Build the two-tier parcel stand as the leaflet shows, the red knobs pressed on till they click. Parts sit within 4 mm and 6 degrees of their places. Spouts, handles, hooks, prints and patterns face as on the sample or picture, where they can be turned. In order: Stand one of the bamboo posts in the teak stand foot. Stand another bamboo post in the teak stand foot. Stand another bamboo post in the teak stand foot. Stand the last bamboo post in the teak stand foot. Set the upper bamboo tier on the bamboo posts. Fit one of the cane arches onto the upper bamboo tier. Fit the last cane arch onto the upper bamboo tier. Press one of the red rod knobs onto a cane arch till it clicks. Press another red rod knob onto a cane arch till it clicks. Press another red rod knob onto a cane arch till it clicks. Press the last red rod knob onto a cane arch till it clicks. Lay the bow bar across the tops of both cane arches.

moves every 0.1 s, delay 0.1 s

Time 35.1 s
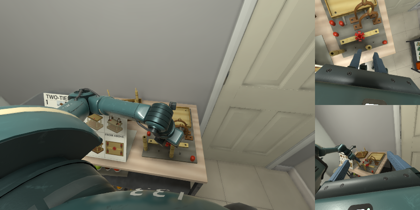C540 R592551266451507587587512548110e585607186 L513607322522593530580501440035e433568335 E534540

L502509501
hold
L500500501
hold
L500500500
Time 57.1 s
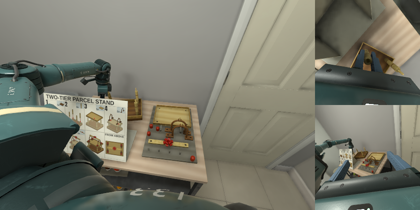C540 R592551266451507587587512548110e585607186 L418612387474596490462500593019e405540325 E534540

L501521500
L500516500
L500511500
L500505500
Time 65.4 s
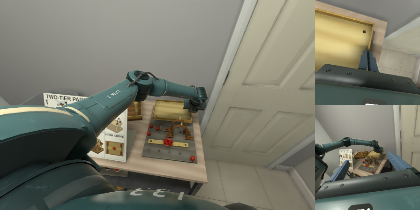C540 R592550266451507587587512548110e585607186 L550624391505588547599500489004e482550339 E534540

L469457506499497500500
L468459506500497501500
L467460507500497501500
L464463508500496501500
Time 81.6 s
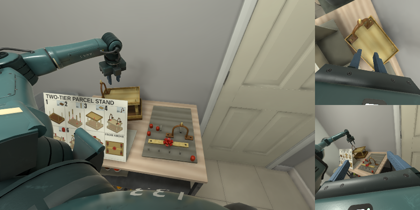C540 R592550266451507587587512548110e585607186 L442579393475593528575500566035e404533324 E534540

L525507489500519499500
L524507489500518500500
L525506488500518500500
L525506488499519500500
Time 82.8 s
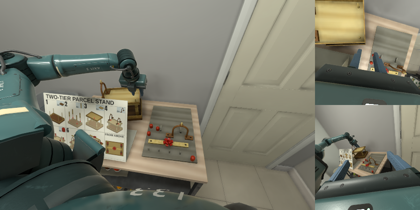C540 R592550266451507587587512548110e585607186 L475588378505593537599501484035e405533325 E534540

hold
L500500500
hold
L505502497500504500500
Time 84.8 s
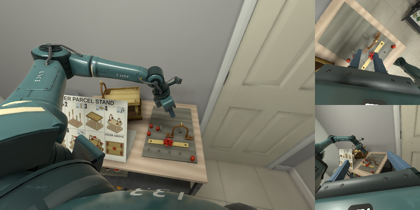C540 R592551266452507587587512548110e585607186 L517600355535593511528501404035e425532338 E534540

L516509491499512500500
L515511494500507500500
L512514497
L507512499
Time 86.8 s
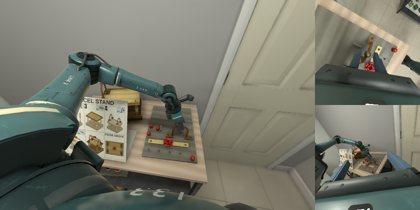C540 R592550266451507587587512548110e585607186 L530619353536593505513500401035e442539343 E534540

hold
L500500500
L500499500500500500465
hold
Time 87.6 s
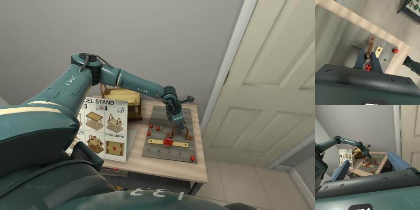C540 R592550266451507587587512548110e585607186 L531620353536593505513500401018e443539343 E534540

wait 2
L500493500
L499485500
L498476500
L496470501
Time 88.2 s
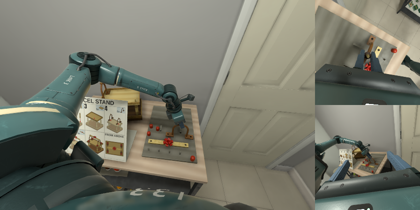C540 R592550266451507587587512548110e585607186 L531617353536593505513500401018e442538343 E534540

L490472504500496500500
L485478507500490500500
L480484509500486499500
L476488510500484500500
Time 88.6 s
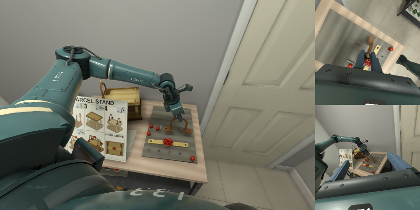C540 R592550266451507587587512548110e585607186 L527605354536593507520500402018e436534342 E534540

L474490512500482500500
L472490512500482500500
L471489512500482500500e479494490
L471489512500482501500e480495490
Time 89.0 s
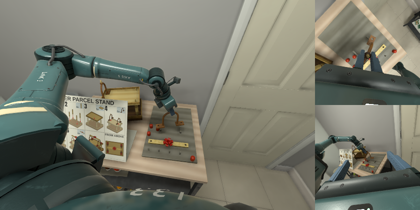C540 R592550266451507587587512548110e585607186 L515600359533593517545500411018e425532338 E534540

L472489513500482501500
L473489514500482500500
L474489515500483500500
L475490515500483500500
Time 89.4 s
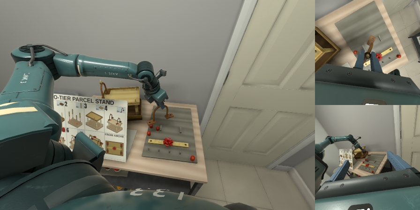C540 R592550266451507587587512548110e585607186 L502595365527593525568500427018e416531333 E534540

L476489517500482500500
L477489518500482500500
L477489519500482500500
L478489520500482501500
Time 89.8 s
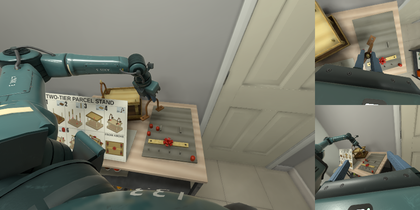C540 R592550266451507587587512548110e585607186 L492590372520593531585500448018e411532329 E534540

L480489521500482501500
L481489522500482500500e501494500
L482489523500482500500
L483489523500483500500
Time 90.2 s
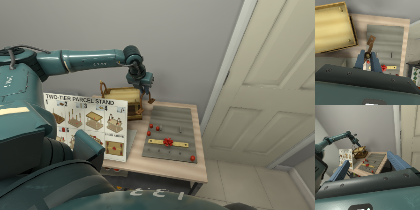C540 R592550266451507587587512548110e585607186 L482586381510593535596500473018e410531329 E534540

L484490524500483500500
L484489525500482501500
L484489526500482501500
L484489525501482500500
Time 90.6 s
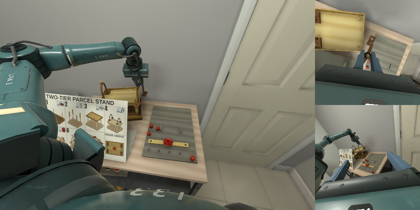C540 R592551266452507587587512548110e585607186 L475581392500593536600500501018e412529330 E534540

L485490524501482500500
L486491522500483500500
L489496518500486500500
L492501513500490501500
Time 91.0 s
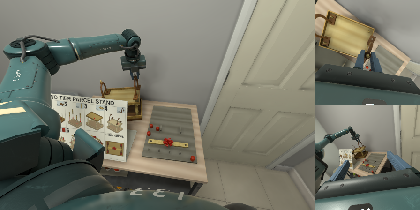C540 R592551266452507587587512548110e585607186 L468576402490593535596500528018e417527333 E534540

L494507508500494501500
L497512505
L498509503
hold
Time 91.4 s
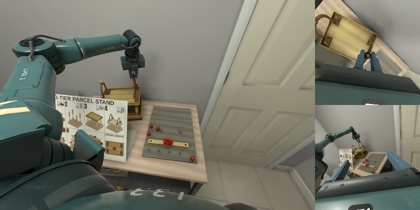C540 R592551266451507587587512548110e585607186 L465579407486593533593501538018e420528335 E534540

hold
hold
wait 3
L499504504
L497507507e503498501
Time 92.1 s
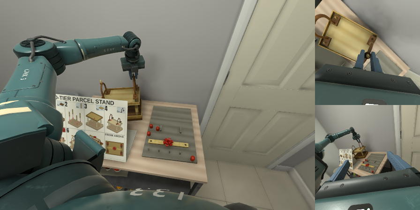C540 R592551266451507587587512548110e585607186 L465580407486593533593500537018e420528335 E534540

L497508506500500499500
L499507504
L499508502
L500507501
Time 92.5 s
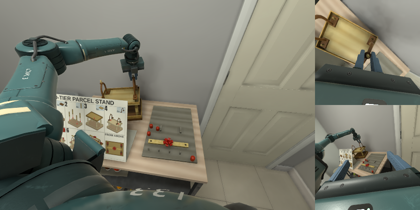C540 R592550266451507587587512548110e585607186 L464583409487593533593500538018e421528335 E534540

L500508500
L500510499
L500510499
L500508500
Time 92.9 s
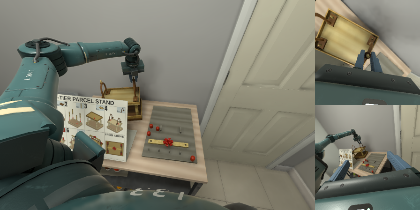C540 R592550266451507587587512548110e585607186 L464587410487593533593500538018e421529336 E534540

L500505500
hold
hold
L500501500500500500513
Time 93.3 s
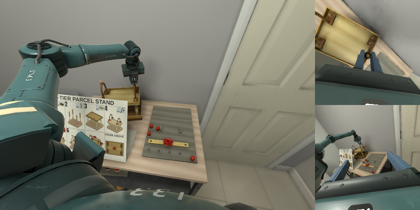C540 R592550266451507587587512548110e585607186 L464589410487593534593500537018e421530336 E534540

hold
hold
hold
L500499500
L501493498
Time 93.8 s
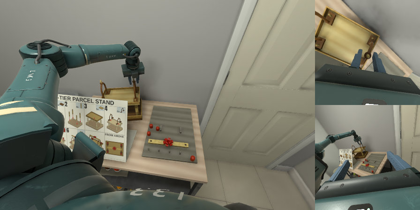C540 R592550266451507587587512548110e585607186 L464589409487593534593500537031e421530336 E534540

L503486494500500500505
L508481487
L514482481500502500500
L521498476499506500500
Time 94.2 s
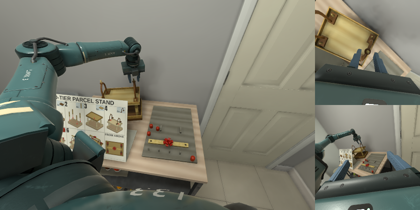C540 R592550266451507587587512548110e585607186 L466584406487593534593500537036e420528335 E534540

L527517474498509500500
L530528472498510500500
L530530471498510500500e507503504
L527531469498509500500
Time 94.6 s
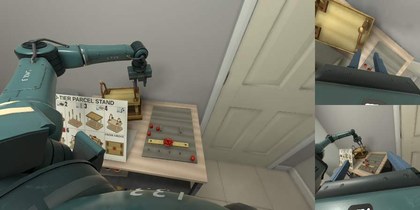C540 R592550266451507587587512548110e585607186 L477588395491594533597500526036e420529335 E534540

L523531467498509499500
L516532464497510499500
L510531462497510500500
L505530461498510500500
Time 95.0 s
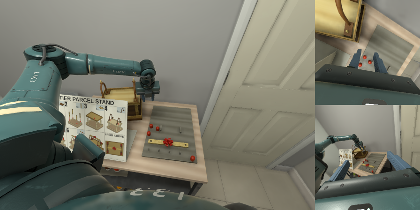C540 R592550266451507587587512548110e585607186 L487602381496595531599501512036e422532336 E534540

L500530461498510499500
L497530460498509499500e492506496
L495529461498509500500e494507497
L496527470498508500500
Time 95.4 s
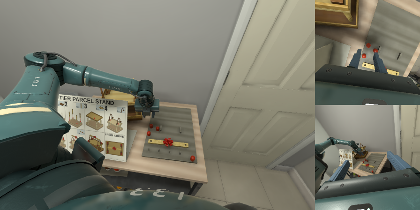C540 R592550266451507587587512548110e585607186 L488616363501596529600500497036e419536335 E534540

L497526479498505500500
L499521490499503500500
L500516498
L500509501
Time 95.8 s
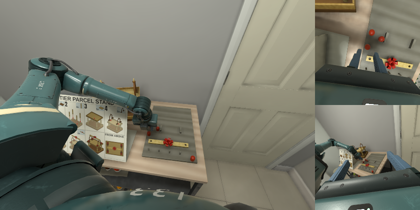C540 R592551266451507587587512548110e585607186 L487627353503596527599500488036e418540335 E534540

hold
hold
hold
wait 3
L501508502
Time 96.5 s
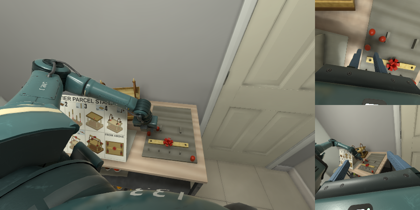C540 R592551266451507587587512548110e585607186 L487629353503596527599500488036e419541335 E534540

L501516504
L501521505
L501521506e510504505
L501517505
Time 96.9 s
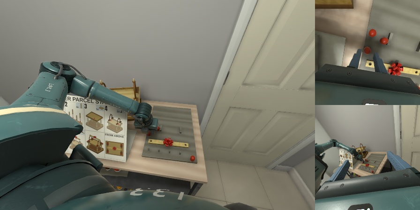C540 R592550266451507587587512548110e585607186 L487636355503596527599500488036e422543336 E534540

L501511503
L500506501
hold
hold
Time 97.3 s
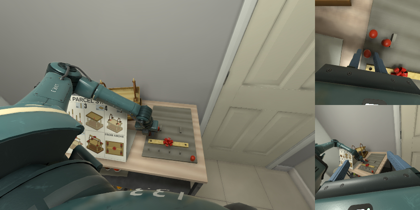C540 R592550266451507587587512548110e585607186 L487641357503596527599500488036e425544338 E534540

L500500500500500500464
hold
hold
hold
hold
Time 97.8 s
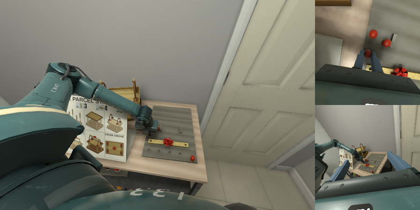C540 R592550266451507587587512548110e585607186 L487641357503596527599500488021e424545338 E534540

hold
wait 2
L500493500
L500484501
L500475501
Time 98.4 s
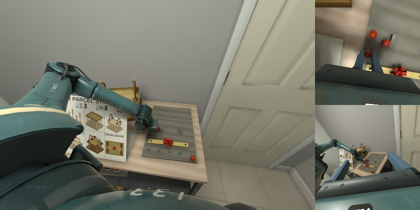C540 R592550266451507587587512548110e585607186 L487638357503596527599500488020e424544337 E534540

L500466501500499500500
L499457506500497500500
L498452512500496500500e489483493
L498451516499495500500e490483494
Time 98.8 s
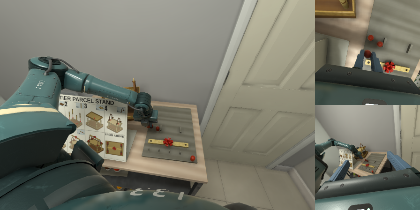C540 R592550266451507587587512548110e585607186 L487622359503596527600500490020e418539335 E534540

L498451518499494500500e493485495
L496451519500493500500
L492452520500493501500
L485457523500493501500
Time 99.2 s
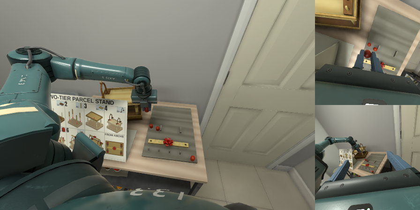C540 R592550266451507587587512548110e585607186 L485600366500596527600500500020e415532332 E534540

L476462526500492500500
L467470526500492500500
L460479526500492500500
L455488525501492500500
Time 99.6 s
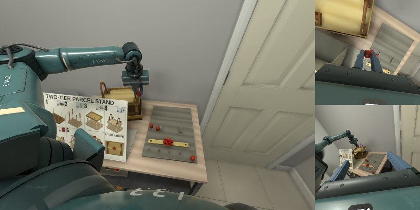C540 R592550266451507587587512548110e585607186 L473584377497597526599500511020e409530329 E534540

L453494524501493501500
L451499522500494501500
L450503520500493500500
L449506516500493500500
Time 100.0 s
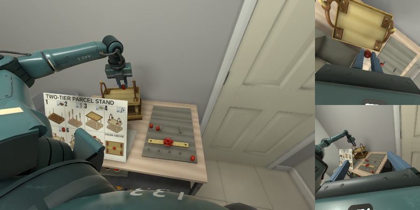C540 R592550266451507587587512548110e585607186 L452582387494597525598500522020e402534322 E534540

L449509511500493501500
L452516500501493501500
L457523490501493500500
L467526486500495500500
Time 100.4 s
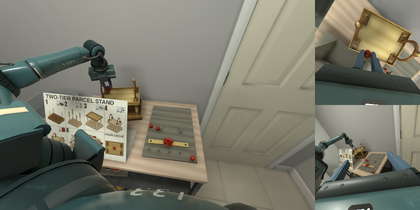C540 R592550266451507587587512548110e585607186 L430588390491596525595500533020e395538315 E534540

L477525486500496500500
L488522491e494508489
L495518496
L499510499
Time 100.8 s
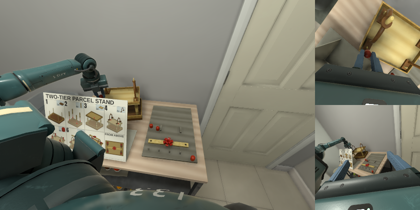C540 R592550266451507587587512548110e586606186 L421598385491596525593500537020e389542306 E534540

hold
hold
hold
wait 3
L498503505499500500500
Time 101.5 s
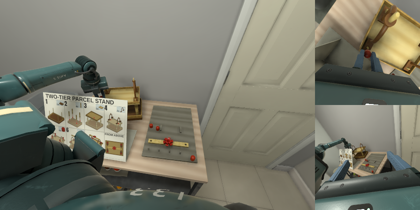C540 R592550266451507587587512548110e586606186 L421600384491596525593500537020e389542306 E534540

L497507509
L498509508499500501500
L499509504
L500508501
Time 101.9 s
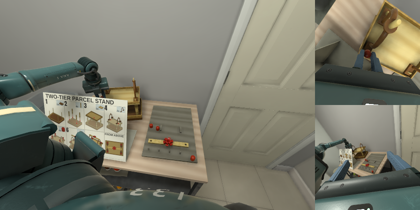C540 R592550266451507587587512548110e586606186 L420603387490597523593501537020e391541309 E534540

L500508500
L500509500
L500510500
L500510501
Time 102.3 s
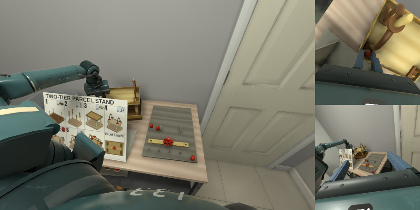C540 R592550266451507587587512548110e586606186 L420606388490597523593501537020e391541310 E534540

L499514501
L499518502
L499522502
L499522502
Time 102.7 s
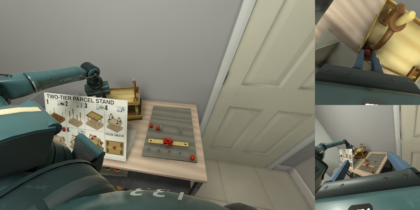C540 R592550266451507587587512548110e585607188 L420607389489596525593501538020e391541311 E534540

hold
hold
L499516502
L500510501
L500504501
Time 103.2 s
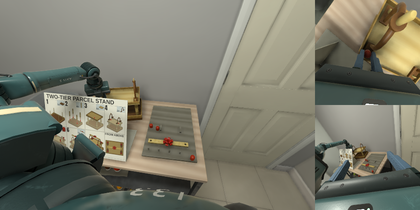C540 R592550266451507587587512548110e585607187 L420607389489596525593501538020e391541311 E534540

L501499500
L501498500
hold
hold
L501498501500500499513
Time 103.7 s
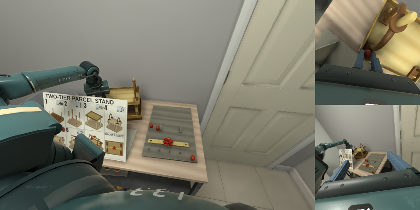C540 R592549266451507587587512548110e586606186 L420607387490597523593501537020e391541309 E534540

hold
hold
hold
L500499499
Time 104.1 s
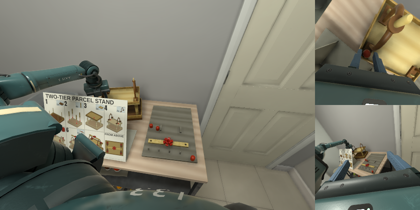C540 R592550266451507587587512548110e586606186 L420606388491597524593500537033e391541309 E534540

L501493497
L502485496500500500503
L510476493
L520472491500501501500
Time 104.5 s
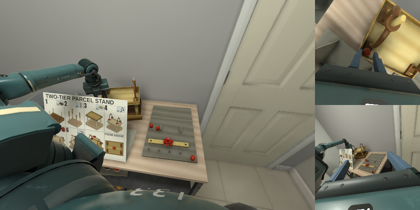C540 R592550266451507587587512548110e586606186 L421603387491597524593500537034e390541308 E534540

L534479490500504501500
L545488491500508500500
L550493491499509500500
L552494490499508500500
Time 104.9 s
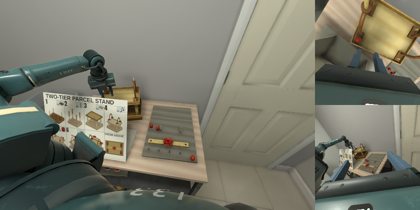C540 R592550266451507587587512548110e586606186 L435593383491597525595500531036e392540311 E534540

L552494488500508499500
L551495485500508499500
L550496483500507500500e520490519
L550496482500507500500
